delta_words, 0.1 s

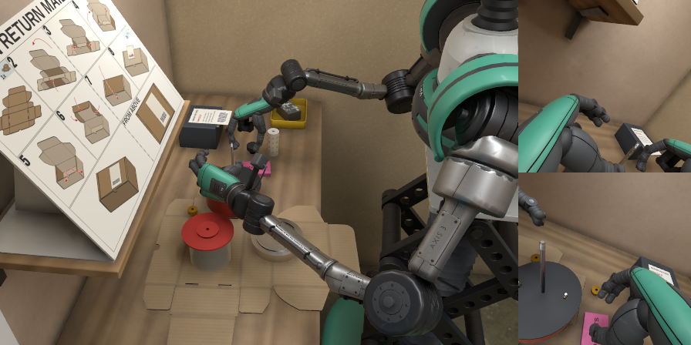R -33 739 1038, -7 97 -22, -96 0 28, 38, tips 15 20 124, 24 73 125, 7 74 125, -10 40 66, -21 39 60. L -90 682 901, 5 26 96, 98 17 -10, 63, tips 15 -4 125, 24 -81 125, 6 -83 125, -9 -40 66, -21 -39 59. Base. Camera 839, 0 62 78, 100 0 0

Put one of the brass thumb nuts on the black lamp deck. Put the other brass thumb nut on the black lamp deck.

R left 45 down 19 away 6 ccw 14 close 1t500500500i500500500m500500500r499500500l500500499 L left 18 down 15 near 6 tipnear 12 cw 8 tipright 1 close 12t500492499i500505500m500505500r500500500l500501500 B500500500
